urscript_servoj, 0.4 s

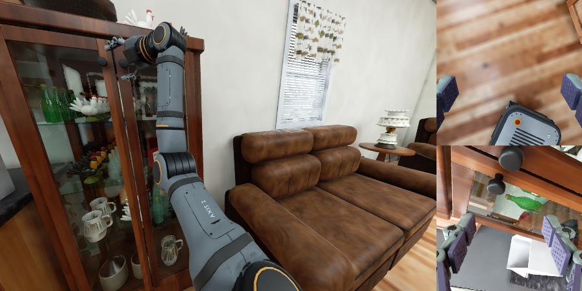R joints 106 31 68 23 -91 -122, 576 -473 1394, 99 -11 -9, -13 -36 -93, 74. L joints 32 127 134 113 -74 -116, 385 330 1002, 45 17 -87, 44 -89 6, 106. Torso joints 482. Camera 85 -88 1265, 33 -90 -27, -94 -35 0
servoj([1.8532, 0.5442, 1.1890, 0.3945, -1.5895, -2.1349]) # right
rq_move(78) # right
servoj([0.5569, 2.2201, 2.3403, 1.9800, -1.2994, -2.0251]) # left
rq_move(0) # left
set_torso([0.482])

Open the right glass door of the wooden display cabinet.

servoj([2.0035, 0.4232, 1.0140, -0.0053, -1.5603, -2.0860]) # right
rq_move(85) # right
servoj([0.5560, 2.2220, 2.3393, 1.9823, -1.2976, -2.0266]) # left
